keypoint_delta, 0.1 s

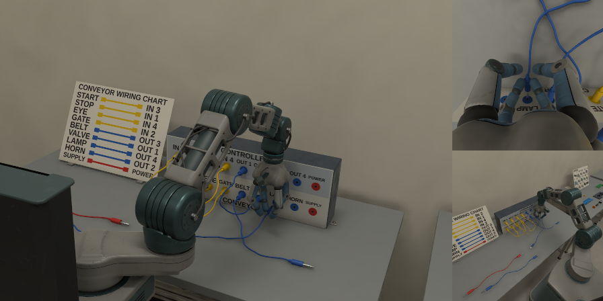R 162 762 1394, 0 100 0, -35 0 94, 25, tips 0 -26 158, 26 0 158, 0 19 159, -19 0 160. Base. Camera 1625, 2 38 92, 100 -5 0

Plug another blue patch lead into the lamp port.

R503500506494500515505500487t500499500i500500500m500486493r514500493 B500500500
